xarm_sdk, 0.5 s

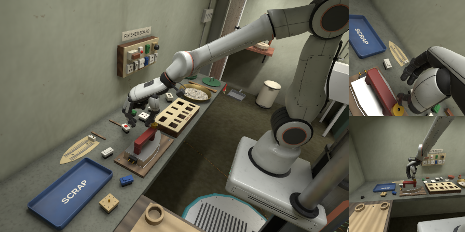R 578 153 139, 0 0 -100, 90 45 0, 33, tips 22 40 176, 34 94 178, 9 94 178, -14 57 94, -30 55 85. Camera 256 733 642, 26 -79 -56, -89 -41 17
arm.set_servo_cartesian([578.0, 152.8, 139.2, -180.0, -0.1, 116.5])
arm.set_gripper_position(203)
arm.move_thumb(21.7, 40.1, 175.9)
arm.move_index(33.7, 94.0, 177.6)
arm.move_middle(9.0, 94.0, 178.0)
arm.move_ring(-13.8, 57.2, 93.8)
arm.move_little(-30.2, 55.4, 84.5)

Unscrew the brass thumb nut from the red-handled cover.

arm.set_servo_cartesian([558.2, 156.4, 135.7, -180.0, -0.3, 116.4])
arm.set_gripper_position(283)
arm.move_thumb(22.8, 27.9, 178.0)
arm.move_index(33.7, 94.1, 177.6)
arm.move_middle(8.9, 93.5, 177.8)
arm.move_ring(-13.8, 57.3, 94.0)
arm.move_little(-29.9, 55.6, 83.7)
